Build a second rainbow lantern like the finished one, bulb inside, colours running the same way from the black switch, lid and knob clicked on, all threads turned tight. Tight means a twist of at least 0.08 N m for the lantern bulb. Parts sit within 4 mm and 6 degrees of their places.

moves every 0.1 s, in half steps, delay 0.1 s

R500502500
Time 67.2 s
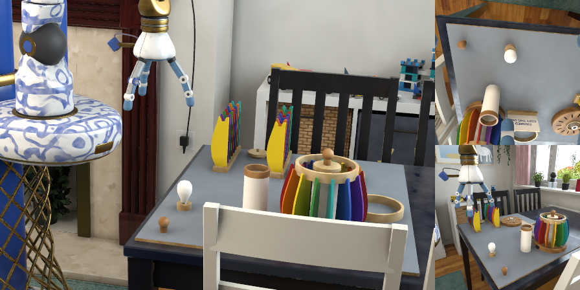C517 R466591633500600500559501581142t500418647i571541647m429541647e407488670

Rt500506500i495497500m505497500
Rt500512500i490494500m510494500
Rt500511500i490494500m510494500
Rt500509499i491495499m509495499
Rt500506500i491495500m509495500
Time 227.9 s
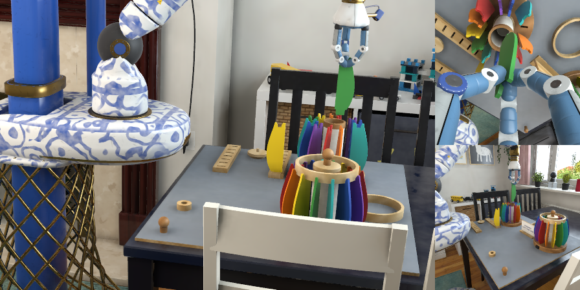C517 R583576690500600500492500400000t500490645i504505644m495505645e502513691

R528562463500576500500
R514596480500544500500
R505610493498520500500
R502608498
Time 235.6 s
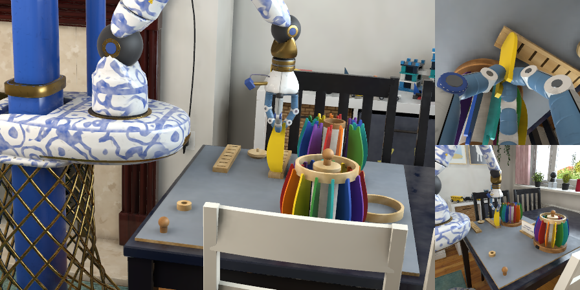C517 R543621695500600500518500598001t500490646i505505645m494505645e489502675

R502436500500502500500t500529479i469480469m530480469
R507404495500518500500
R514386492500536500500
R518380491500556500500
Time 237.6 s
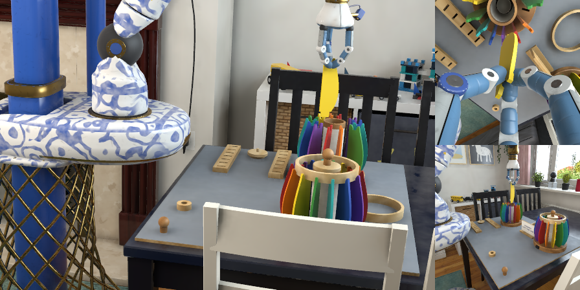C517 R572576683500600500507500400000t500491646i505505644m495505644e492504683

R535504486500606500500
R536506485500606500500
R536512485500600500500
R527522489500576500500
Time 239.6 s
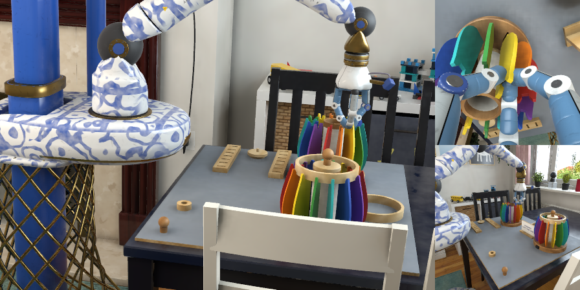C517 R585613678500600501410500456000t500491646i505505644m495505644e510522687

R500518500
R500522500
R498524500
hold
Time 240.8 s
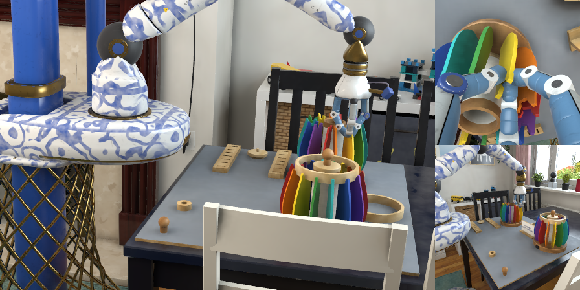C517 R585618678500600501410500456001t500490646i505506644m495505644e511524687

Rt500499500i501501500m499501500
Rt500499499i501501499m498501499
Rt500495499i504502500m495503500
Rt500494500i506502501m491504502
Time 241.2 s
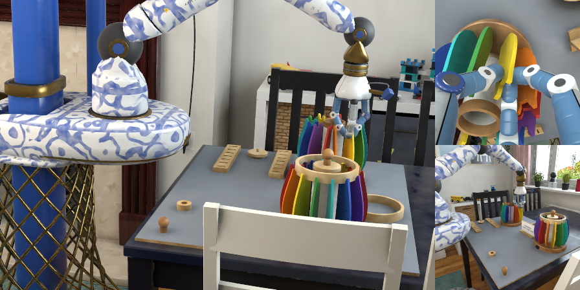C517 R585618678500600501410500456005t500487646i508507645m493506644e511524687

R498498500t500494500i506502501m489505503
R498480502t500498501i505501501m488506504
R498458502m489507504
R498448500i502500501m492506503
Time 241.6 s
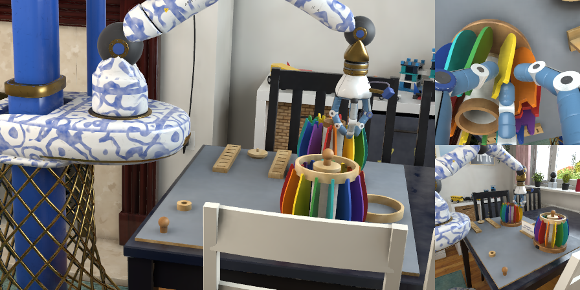C517 R586617678500600501410500456018t500481646i514509646m486507645e511524687

R500452498m500500501
R500472500m504498499
hold
hold
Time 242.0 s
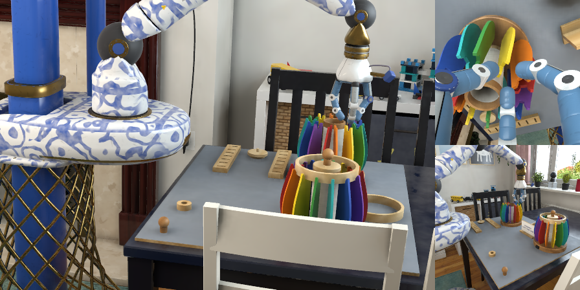C517 R585607678500600501410500456023t500481647i516509647m481511648e508520687

hold
hold
R511500465500492500500t500497500i503502500m498501500
R522500427500484500500t500492500i508504500m493504500
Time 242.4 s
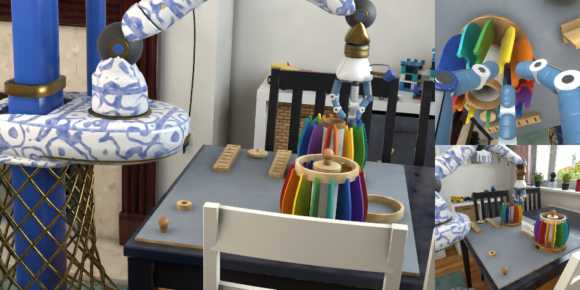C517 R585607678500600501410500455021t500481647i516509647m483510647e509521686

R533500394500478500500t500486500i512507500m488507500
R537500381500472498500t500484500i515508500m485508500
R538506377498472498500t500483500i516509500m484509500
R535520383498474498500t500483500i516509500m484509500
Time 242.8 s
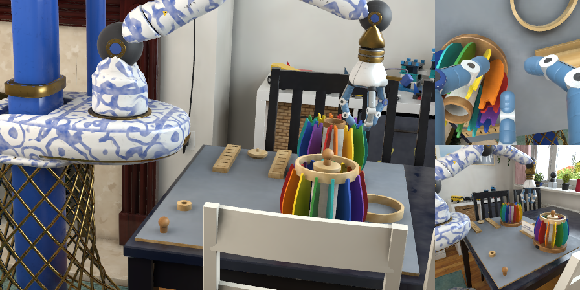C517 R592606655500600501420500441052t500465647i529517647m471517647e516533672

R527554412500480498500t500482500i516510500m484509500
R517590444500488498500t500482500i516510500m484509500
R509618475498494500500t500482500i516510500m484509500
R503626493t500483500i516509500m484510500
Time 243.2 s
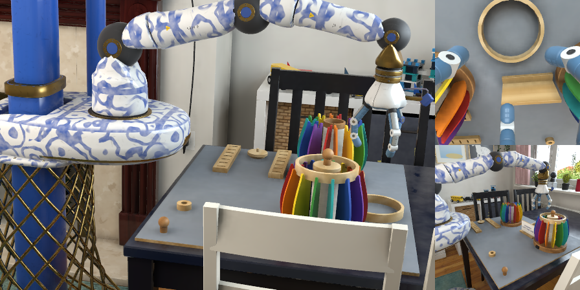C517 R597617640500600501427500431091t500445647i546527647m454526647e520548664

R502614500t500484500i516509500m484510500
R502588502t500487500i515508499m485509499
R502550502t500492500
Rt500493499
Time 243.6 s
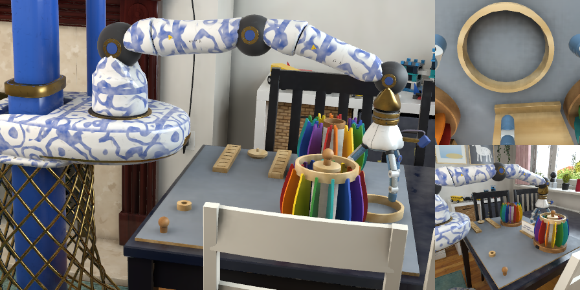C517 R597639639499600500428499430137t500424647i567539647m433539647e522560663

Rt500496499
hold
R500506500
R500520500
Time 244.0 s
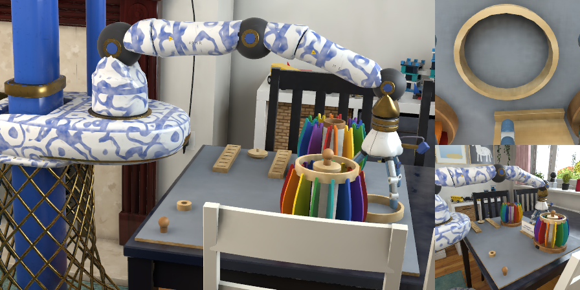C517 R597641639500600500428500430142t500418646i571541646m429541646e522561663

R502536502
R502542500
R500538500500500498500
R500524500
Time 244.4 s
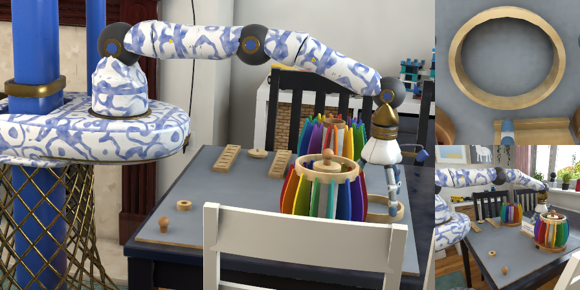C517 R598647639499600500428499430142t500418646i571541646m429541646e523565663

hold
hold
hold
Rt500507500i495497500m505497500
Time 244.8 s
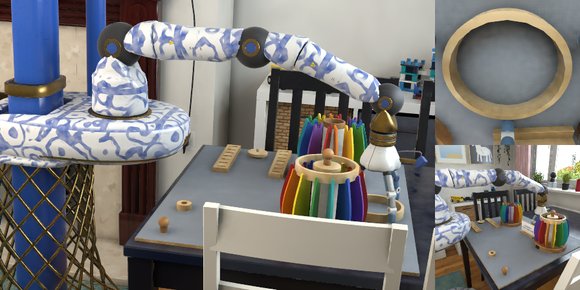C517 R598650639501600500428500430142t500418646i571541646m429541646e523566663

hold
Rt500506500i495498500m505497500
Rt500504500i495498500m504497500
Ri495497500m505497500
Rt500502500i496497500m504497500
Rt500502500i496497500m504497500
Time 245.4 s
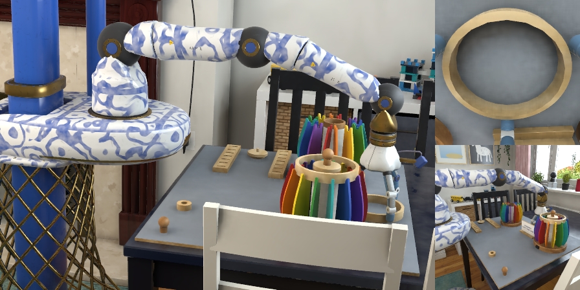C517 R598650639501600500428500430129t500427646i562536647m437536647e523566663

Rt500500501i499499500m501499500
Rt500505502i492496502m508496502
Rt500511503i485492503m516492503
Rt500515502i480489502m521489502
hold
R500486500m519489502
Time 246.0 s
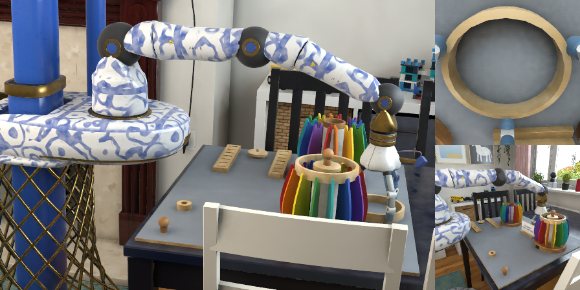C517 R598650639501600500428500430124t500428647i560534647m440535647e523566663

R500458500
R499424504
R496400509500498500500
R493386515500494502500
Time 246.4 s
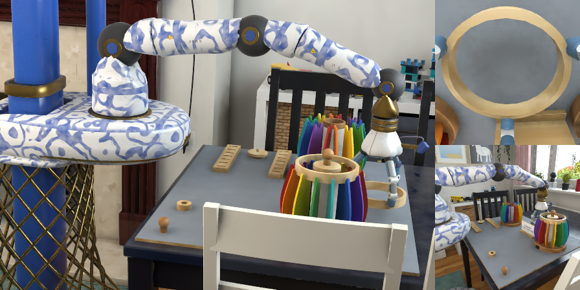C517 R598639639501600500428501430124t500429647i560534647m440535647e522559663

R492382519502494502500
R491388523502494500500
R491398527500492500500
R484420542500486502500
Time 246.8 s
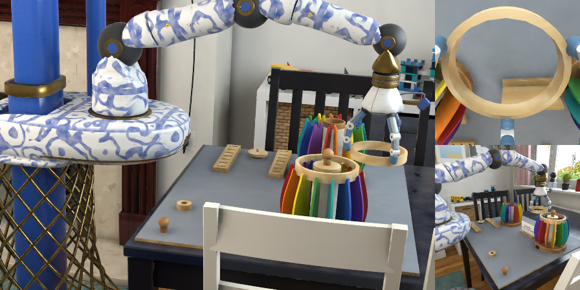C517 R596614643501600500431501427124t500429647i560534647m440535647e519543666

R478448561500480502500e475434526
R472470582500474502500
R464482599500470502500
R460490612500466500500
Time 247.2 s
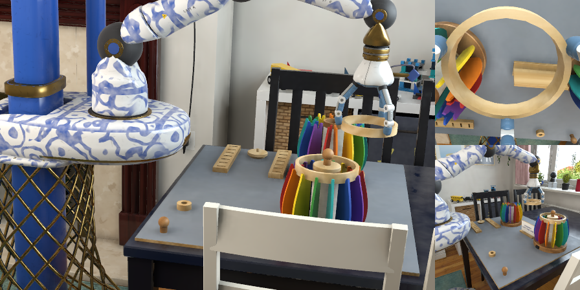C517 R591604657501600500444500417124t500429647i560534647m440535647e513529672

R459494614500464500500
R460494612502466502500
R461496608502466502500
R466504591500472502500
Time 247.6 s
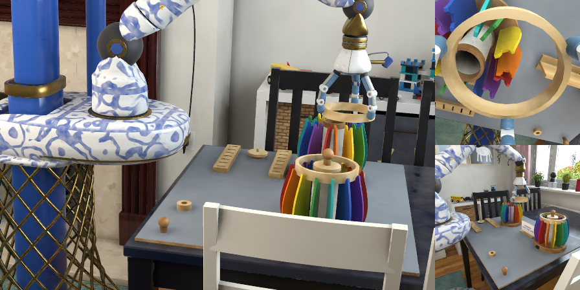C517 R583602681500600500466500406124t500428647i560534647m440535647e506517683

R478516561500482500500
R490518533502490500500
R496512511
Rm519488502
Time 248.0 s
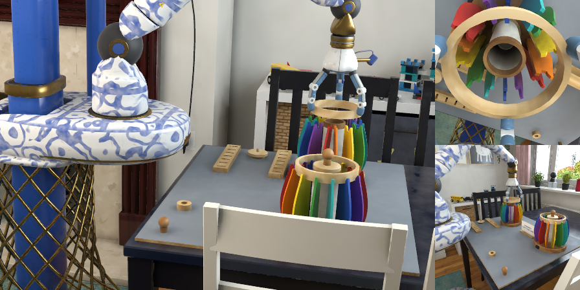C517 R579604693500600500478500402124t500428647i560534647m440535647e503513688

R500502500
hold
R500506500
R498512500
R498518500
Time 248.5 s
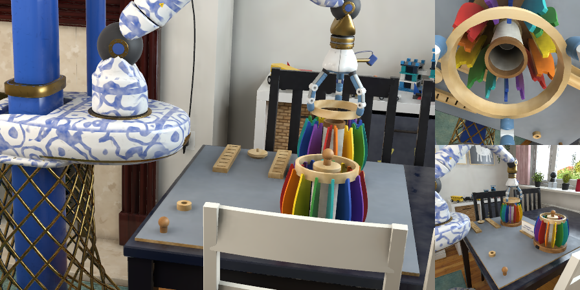C517 R579605693500600500478501402124t500428647i560534647m440534647e503514688

R500520500
R500522500
R500520500
R498518500
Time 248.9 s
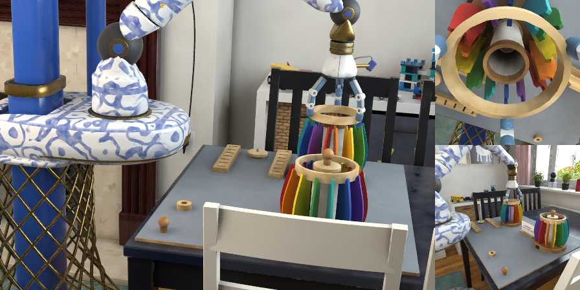C517 R579609693500600500478500402124t500428647i560534647m440534647e504515688

R500516500
R500514500
R500512500
hold
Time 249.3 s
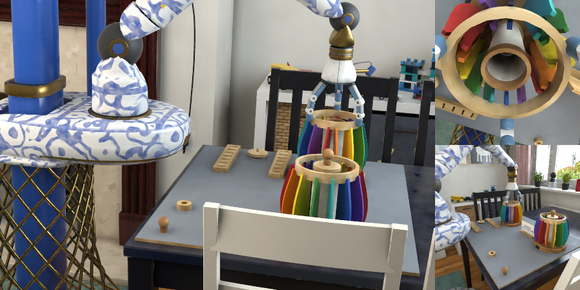C517 R579612693500600500478501402124t500428647i560534647m440534647e505516688

R500506500
hold
hold
R500506500t500507501i491494502m510494502
Rt500501500i500500501m500500501
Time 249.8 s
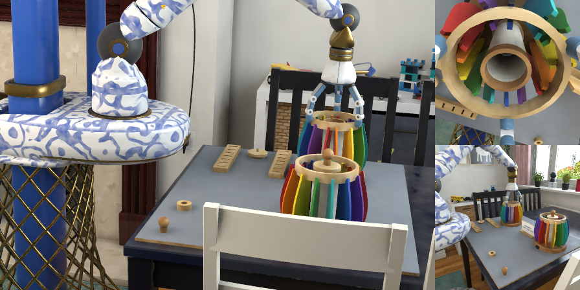C517 R578612693499600500478500402124t500428647i560534647m439534647e505516688

Rt500499500i501501500m499500500
Rt500498500i501501500m499500500
Rt500498500i501501500m499500500
Rt500498500i502501500m499501501
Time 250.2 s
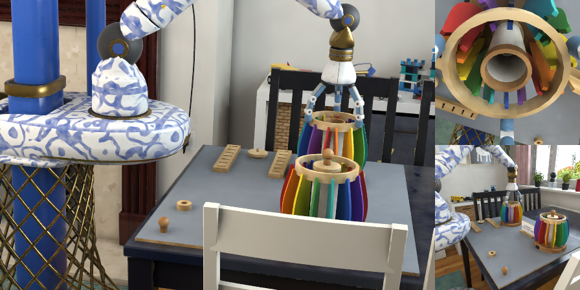C517 R578612693499600500478500402129t500426647i561536647m436536646e505516688

Rt500496500i506503500m496503501
R500502500m496503501
R500488500
R500474500
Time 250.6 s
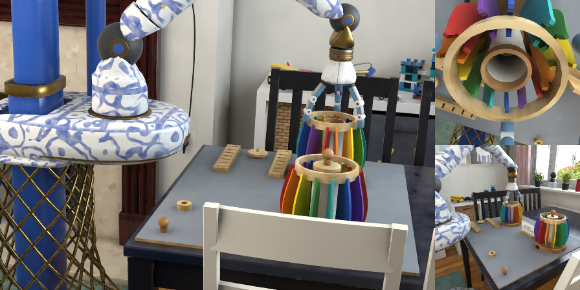C517 R578611693500600500478500402141t500422647i567539647m431540647e505516688

R500466500m501500500
R500470498
R500482498m501499500
hold
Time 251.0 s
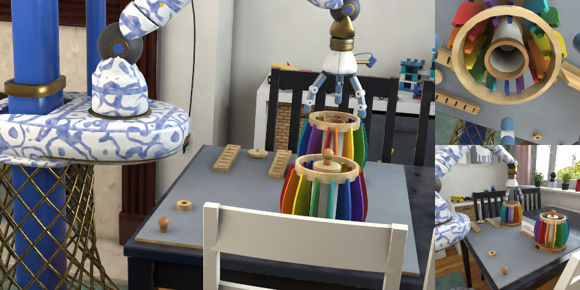C517 R579605693500600500478501402140t500422647i567539647m432539647e503514688

hold
hold
hold
hold
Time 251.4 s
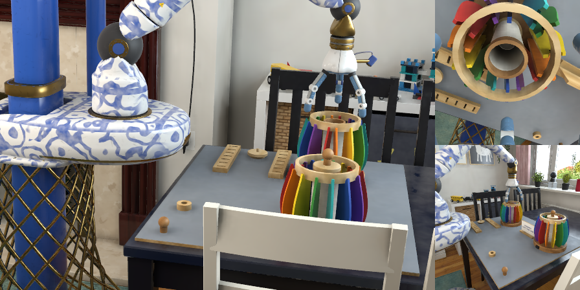C517 R578605693500600500478501402140t500422647i567539647m432539647e503514688

hold
R478502520t500505500i496498500m504498500
R453500542t500511500i491495500m509495500
R433498562498502500500t500511500i491495500m510495500
R420498574t500508499i491495499m509495499
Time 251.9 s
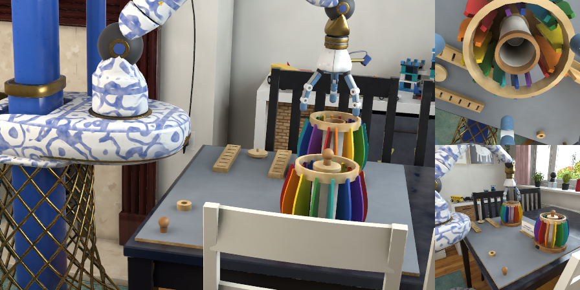C517 R574605697501600501478501402130t500427647i563536647m436536647e499510690

R413498581500502502500t500505499i491495499m509495499
R411498580502502502500t500504500i491495500m509495500
R413502579500504502500t500506500i490494500m511494500
R416508577t500508500i489494500m511494500
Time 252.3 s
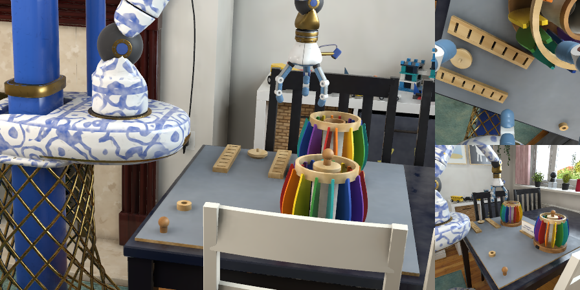C517 R556604713501600500477500403105t500436646i551530647m448530646e488502696

R428528567500502502500t500508500i490494500m510494500
R443552554502502502500t500508500i496497500m504497500
R455580540t500508500i496497500m504497500
R463600532t500508500i496498500m504498500e534526525
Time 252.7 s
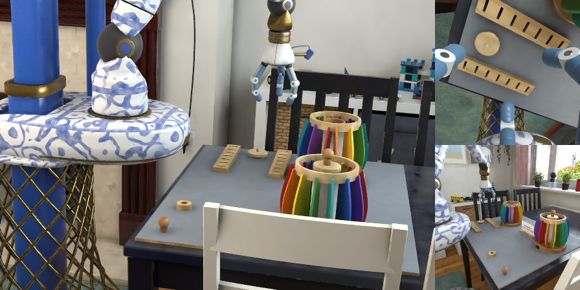C517 R541610727501600500475500403082t500446646i541523647m459523647e481499702

R470612527500502500500t500504500e543536529
R475610524t500505500
R478590520t500501500
R483568513t500504500i494497499m506497499
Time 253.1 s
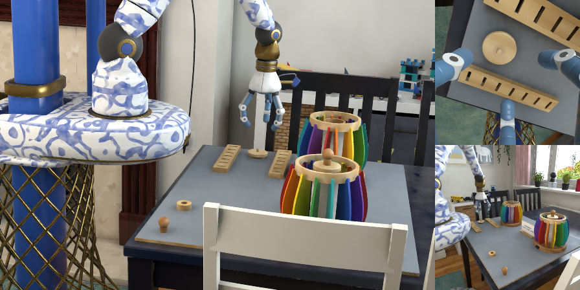C517 R535632734500600499474499404072t500453646i537522647m463521647e490507709

R491538506t500502500i500499500m501500500
Rt500504499i496498499m504498499
R500502500t500501500i502501500m497501500
hold
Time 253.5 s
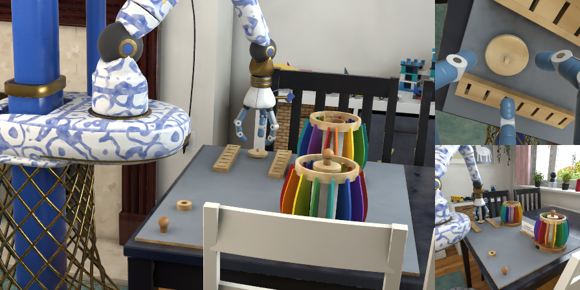C517 R532641735500600500474500403066t500457646i535520646m466520646e493511713

R502506500
R504522503
R506542503
R506552501
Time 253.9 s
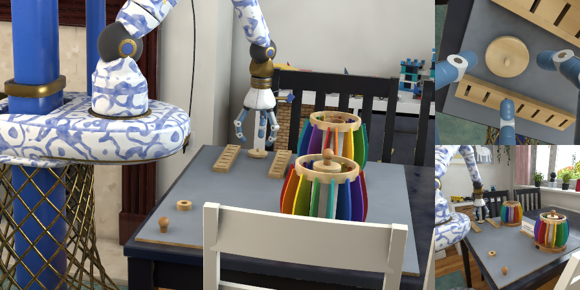C517 R533642736500600500474500403068t500457646i536521646m463521646e495512713

R502548500
R500530500
hold
hold
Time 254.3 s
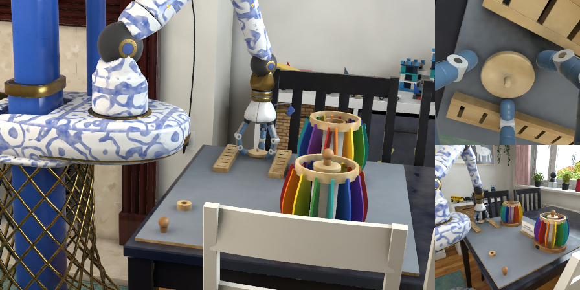C517 R533651736500600500474500403068t500457646i536521646m463521646e499518716

hold
Rt500505500i496498500m504498500
hold
Rt500505500i496498500
Rt500505500i496498500m504498500
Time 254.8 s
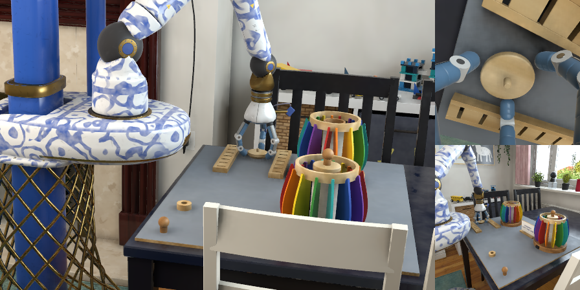C517 R533651736500600500474500403062t500461647i534520646m466520646e499518716

Rt500505500i496498500m504498500
Rt500505500i496498500m504498500
Rt500501500i500499500m501500500
Rt500510497i487492496m513492496
Rt500520492i475485489m525485489
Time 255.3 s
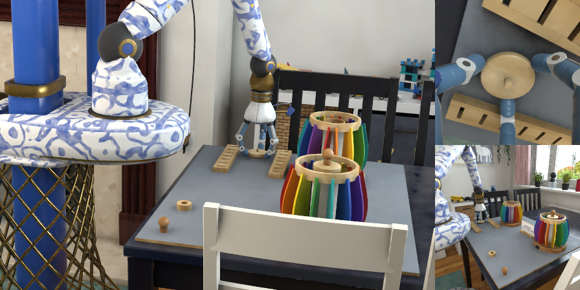C517 R533651736500600500474500403055t500465647i531518647m469518646e499518716

Rt500527488i467481482m533481482
R500484498m532481483
R503454496
R512422488t500525490
R527400475i468482483
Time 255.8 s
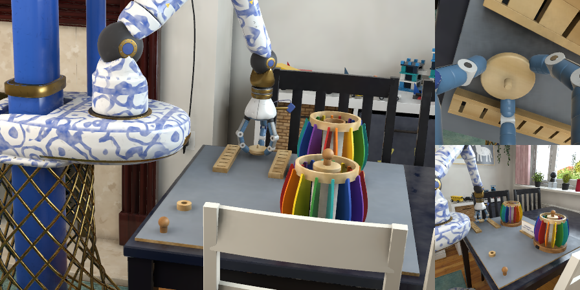C517 R534645736501600500474500403050t500468645i529517646m470518646e495512713

R540392461
R550394455
R553396449500500502500
R555398448e479474451
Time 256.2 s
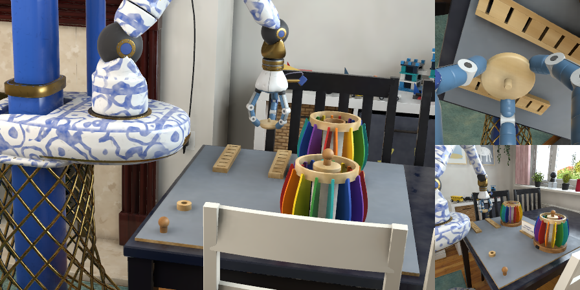C517 R542622728501600500474500403050t500468646i528517646m470518646e487503703

R558412444
R562436441
R572460435
R582480422
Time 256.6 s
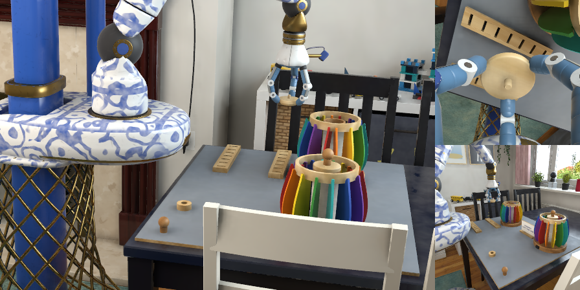C517 R553606717500600500474500404050t500468646i528517646m470518646e487501697

R590492414
R591498412
R577504427500500498500
R553516449
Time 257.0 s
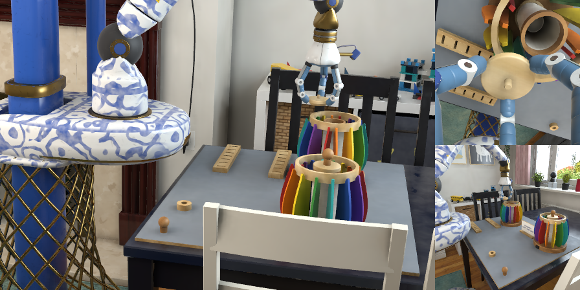C517 R571602700499600500474500404050t500468646i528517646m470518646e497509691

R528520473
R510512490
R502504498
hold
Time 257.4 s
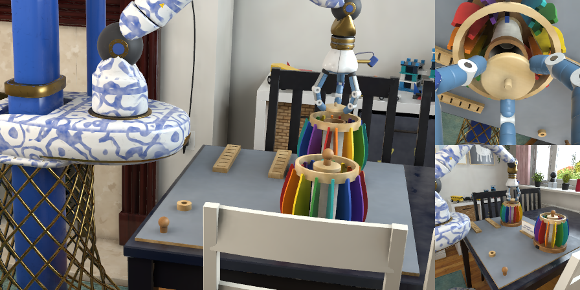C517 R579605693499600500474500404050t500468646i528517646m470518646e503514688

hold
R501512504
R503520507i468483483
R503524505
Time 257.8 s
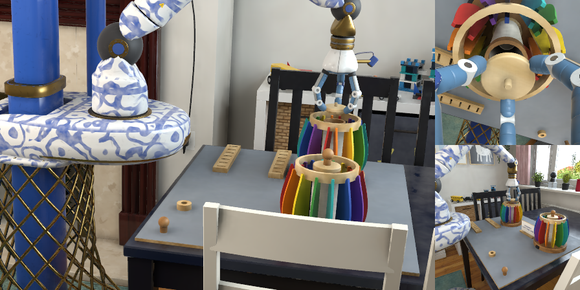C517 R579606693500600500474500404050t500468646i528517646m470518646e503514688

R502522500
R498520500
R498518500
R500516500
